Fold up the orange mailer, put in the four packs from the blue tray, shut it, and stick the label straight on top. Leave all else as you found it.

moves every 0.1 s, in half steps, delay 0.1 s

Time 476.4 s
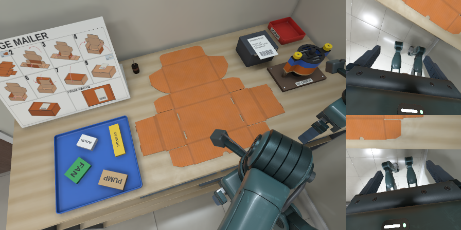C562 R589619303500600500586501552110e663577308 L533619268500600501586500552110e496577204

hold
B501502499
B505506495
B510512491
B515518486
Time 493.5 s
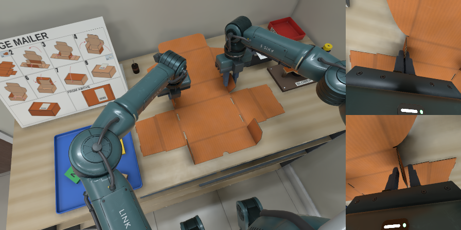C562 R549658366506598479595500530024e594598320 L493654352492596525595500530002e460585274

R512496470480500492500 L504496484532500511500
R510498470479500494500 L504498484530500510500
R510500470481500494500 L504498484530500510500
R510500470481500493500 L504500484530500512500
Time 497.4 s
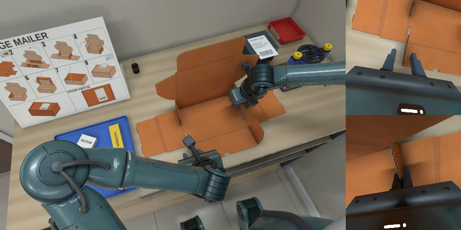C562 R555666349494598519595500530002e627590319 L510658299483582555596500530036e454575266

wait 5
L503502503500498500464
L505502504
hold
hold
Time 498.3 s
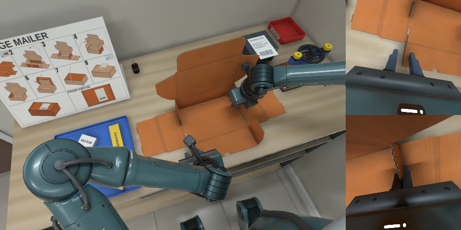C562 R555666349494598519595500530002e627590319 L510658299482582555595500530019e455576267

L500500500
hold
hold
R502520501 L497498503488500497500
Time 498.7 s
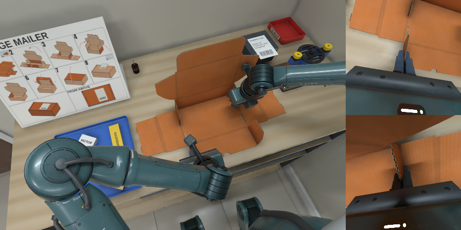C562 R554666349494598519595500530002e627590319 L510658300483582555595500530002e455576267

R502524501 L496494505475500492500
R502526501 L494492509468500489500
L494492510465500490500
L493490512461500489500
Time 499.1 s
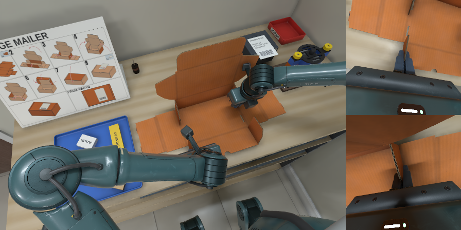C562 R554666349494598519595500530002e627591319 L510656301487591541595500530002e451574263

L495490513460500486500
L495492513460500486500
L495494513460500488500
L494496515460500488500
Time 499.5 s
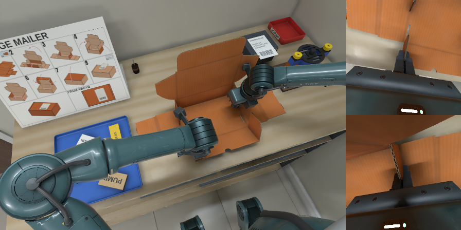C562 R554666349494598519595500530002e627591319 L509654304495598518595499531002e449576262

L494496515460500486500
L493496517460500486500
L493498517460502488500
L494500515462502487500e523524529
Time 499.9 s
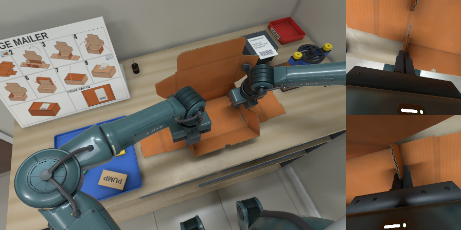C562 R554666349494598519595501530002e627591319 L508653308505599486595500531002e452583267

L495500513468500489500
L497500507479502494500
hold
hold
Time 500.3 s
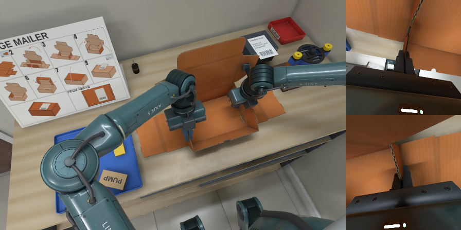C562 R554666349494598519595500530002e627591319 L507653310510595469595500531002e455586271

L500498500496500499538
hold
L499498502
L499502502502500501500
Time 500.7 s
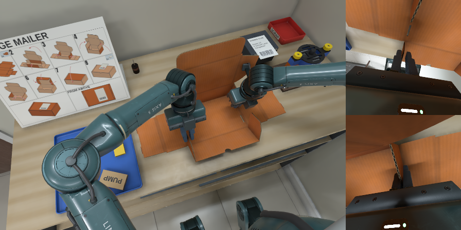C562 R554666349494598519595500530002e627591319 L507652310510594468595500531021e455586271

L500512500523500507500
L498524499545500516500
L499528497556500520500
L501526498559500519500
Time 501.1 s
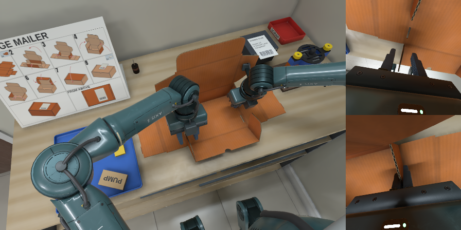C562 R554666349494598519595500530002e627591319 L507655309503600490595501531040e451581266

L503524499559500519500
L501522498559500519500
L501520496558502521500
L502518501555502518500
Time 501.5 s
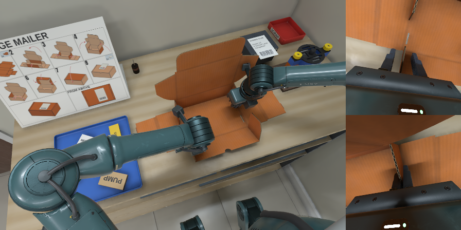C562 R554666349494598519595500530002e627591319 L507660308489593534595500531040e452576264

L494516526537500510500e518508520
L486514552e506510511
L481508557498500499500e499506502
L485502548493500497500e497500497
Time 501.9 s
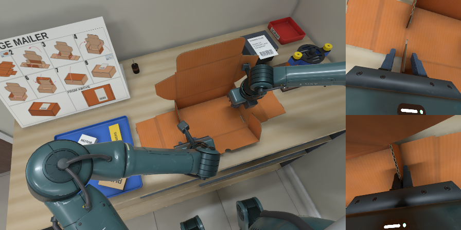C562 R554666349494598519595500530002e627591319 L506663313483583554595500531040e454577267

L485502543491500496500
L484508545493500497500
L484514545494500500500
L484520541494500500500
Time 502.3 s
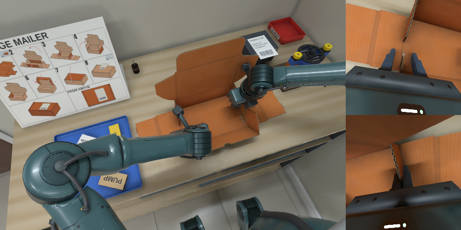C562 R554666349494598519595500530002e627591319 L503661322485586549595500530040e454577267

L484524539494498498500
L485528537
L487528532500500500500
L490526524
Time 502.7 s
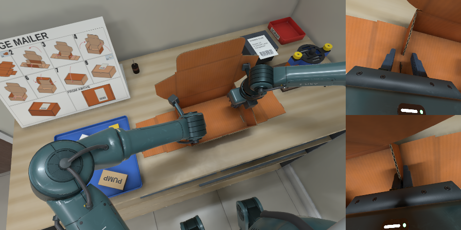C562 R554666349494598519595500530002e627591319 L501663330486588545595499531040e455580268

L492524514
hold
hold
hold
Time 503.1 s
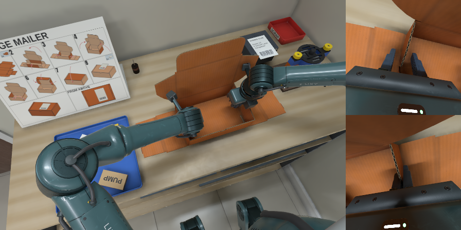C562 R554666349494598519595500530002e627591319 L500664333486588545595499531040e455581269

L498516499502500501460
L496518499
L496520499
L497522497
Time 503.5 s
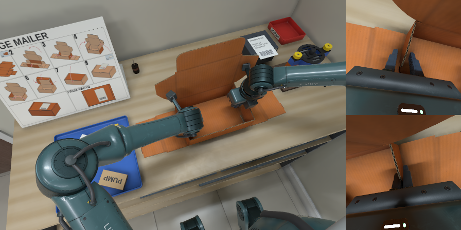C562 R554666349494598519595500530002e627591319 L499664333486588545595499531021e455581269

hold
L499522497
L496524499503502503500
hold
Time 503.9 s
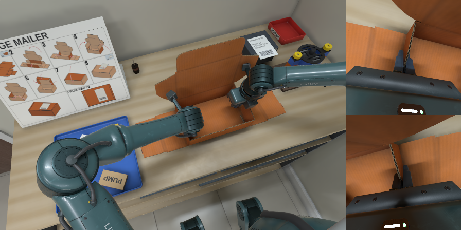C562 R554666349494598519595500530002e627591319 L500664333485589544595500531002e455581269

hold
R502518501496500499540
R502510501498500499540
R500502500498500499540
R499488502500500500540
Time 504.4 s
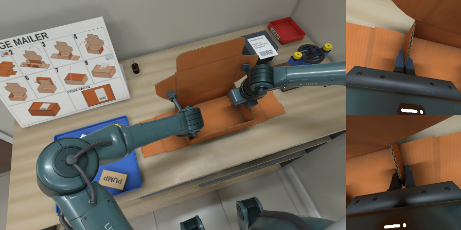C562 R554666348494598519595500530019e627591319 L500664333486589544595500531002e455581269

R500448504500500500536
R502410505
R516404504494500500500
R538422502486500499500
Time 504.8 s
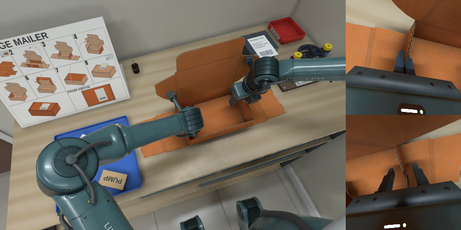C562 R555656349494598519595500530051e629586318 L500664333486589544595500531002e455581269

R569462504475498499500e550488481
R593502505470498499500e561510481
R603534507477498497500
R601550506488500497500
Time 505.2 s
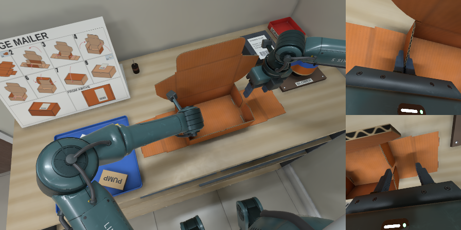C562 R571647349494600502595506531060e642586313 L500664333486589544595500531002e455580269

R595560504
R584558505498500499500
R552538504
R518516503500500500500
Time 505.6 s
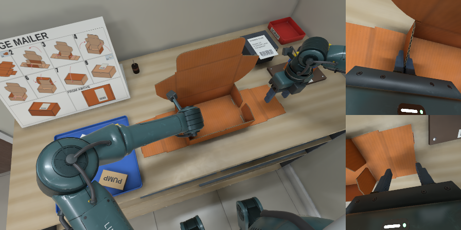C562 R591658349494600498595506531060e654592307 L500664333486589544595500531002e455581269

hold
hold
hold
hold
hold
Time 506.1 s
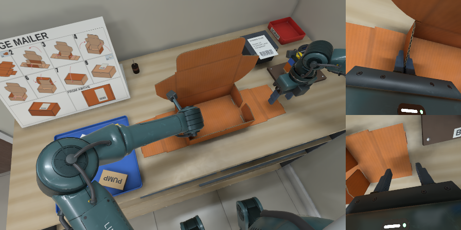C562 R591659349494600498595506531060e654593307 L500664333486589544595500531002e455580269

R499502504
hold
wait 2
R456472502500500500470
R414444500e438468531
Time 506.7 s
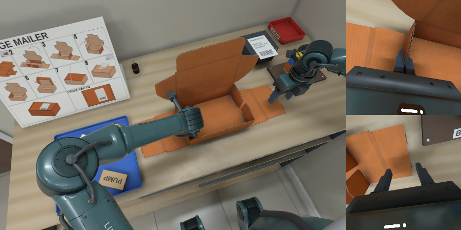C562 R591659350494600498595506530059e652592308 L500664333486589544595500531002e455581269

R390434499503500499500e422458534
R390444499509500499500e420460528
R386464500522500500500
R390494499530500501500
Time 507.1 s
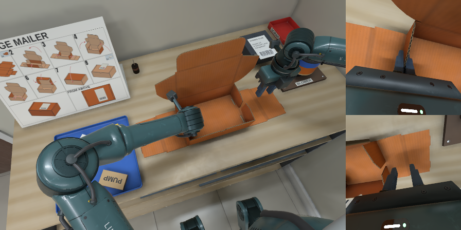C562 R568645350495600504595504531030e635583315 L500664333486589544595500531002e455580269

R425550500522500500500
R468596500508500501500
R495604502502500501500
R499580502e493530508
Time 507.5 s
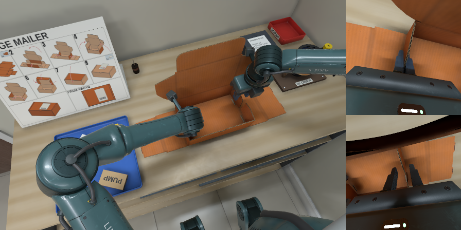C562 R555658349495599516595500531030e627589319 L500664333486589544595500531002e455580269

R499546502e497512503
hold
hold
hold
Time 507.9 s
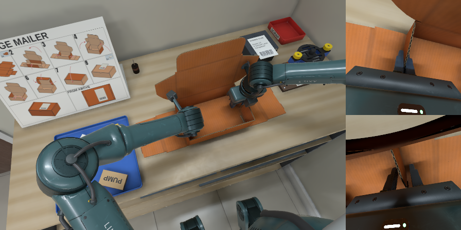C562 R555666350495598517595500531030e626590319 L500664333486589544595500531002e455580269

R500502500500500500470
hold
R499502502
hold
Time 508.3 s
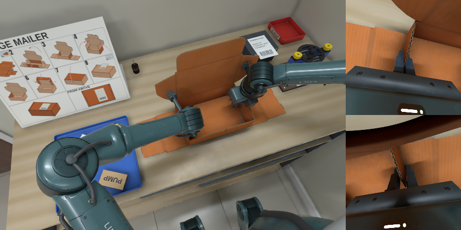C562 R555666349495598517595500531007e626590319 L500664333486589544595500531002e455580269

hold
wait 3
R499504502
R499514502
R499522502
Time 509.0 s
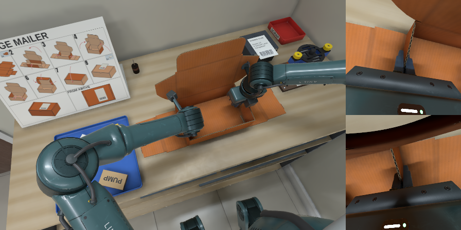C562 R554666349495598517595500531002e626590319 L500664333486589544595500531002e455581269

R501524503
hold
R501524503
hold
L496524499502500501512
hold
